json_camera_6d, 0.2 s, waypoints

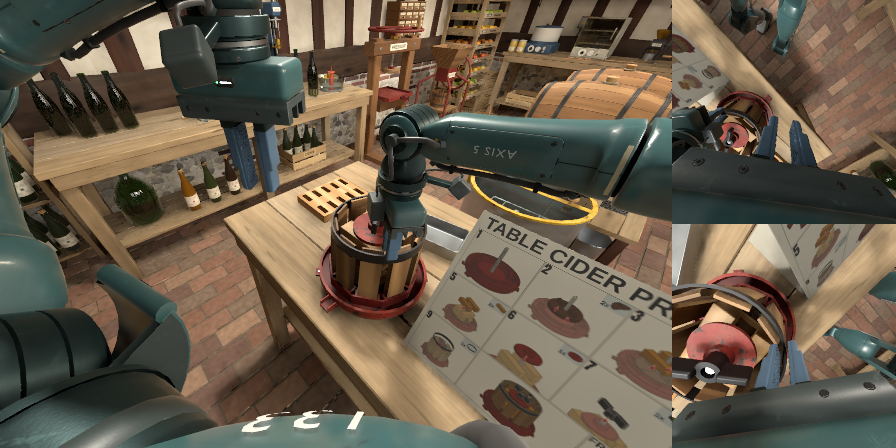R 97 45 468, 1 79 62, 10 61 -78, 13. L -90 -54 309, 0 77 64, -97 -14 18, 18. Base. Head 29 40. Camera 530, 0 -76 -64
{"right": {"position": [0.097, 0.045, 0.468], "rotation": [0.995, -0.066, 0.073, 0.098, 0.615, -0.783], "gripper": 0.013}, "left": {"position": [-0.090, -0.054, 0.309], "rotation": [-0.228, 0.624, -0.748, -0.974, -0.143, 0.178], "gripper": 0.018}, "base": [0.000, 0.000, 0.000], "head": [0.498, 0.701]}

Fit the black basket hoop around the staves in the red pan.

{"right": {"position": [0.099, 0.024, 0.447], "rotation": [0.995, -0.065, 0.073, 0.098, 0.615, -0.782], "gripper": 0.053}, "left": {"position": [-0.090, -0.054, 0.309], "rotation": [-0.228, 0.624, -0.748, -0.974, -0.143, 0.178], "gripper": 0.018}, "base": [0.000, 0.000, 0.000], "head": [0.498, 0.701]}
